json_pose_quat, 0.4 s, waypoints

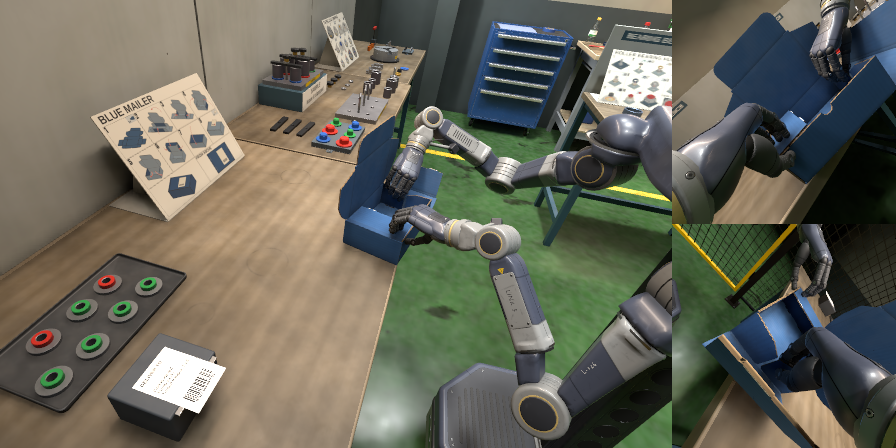R 528 -269 898, 25 12 -96, 3 99 13, 0, tips 15 41 124, 20 54 126, 4 52 124, -12 50 121, -27 48 108. L 500 -45 930, 49 -22 -84, -66 53 -53, 23, tips 16 -29 123, 20 -66 124, 4 -68 124, -13 -67 121, -27 -68 109. Base. Camera 549 683 1481, 13 -78 -61, -97 -22 8
{"right": {"position": [0.528, -0.269, 0.898], "rotation": [0.123, 0.025, 0.990, 0.061], "gripper": 0.000, "thumb": [0.015, 0.041, 0.124], "index": [0.020, 0.054, 0.126], "middle": [0.004, 0.052, 0.124], "ring": [-0.012, 0.050, 0.121], "little": [-0.027, 0.048, 0.108]}, "left": {"position": [0.500, -0.045, 0.930], "rotation": [0.175, -0.432, 0.857, -0.219], "gripper": 0.023, "thumb": [0.016, -0.029, 0.123], "index": [0.020, -0.066, 0.124], "middle": [0.004, -0.068, 0.124], "ring": [-0.013, -0.067, 0.121], "little": [-0.027, -0.068, 0.109]}, "base": [0.000, 0.000, 0.000]}

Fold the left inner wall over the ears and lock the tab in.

{"right": {"position": [0.528, -0.268, 0.896], "rotation": [0.122, 0.029, 0.990, 0.065], "thumb": [0.017, 0.063, 0.114], "index": [0.019, 0.031, 0.114], "middle": [0.004, 0.049, 0.122], "ring": [-0.012, 0.050, 0.120]}, "left": {"position": [0.501, -0.046, 0.924], "rotation": [0.170, -0.427, 0.864, -0.205], "gripper": 0.031, "thumb": [0.016, -0.024, 0.124], "index": [0.021, -0.070, 0.125], "middle": [0.004, -0.069, 0.125], "ring": [-0.013, -0.066, 0.121]}, "base": [0.000, 0.000, 0.001]}
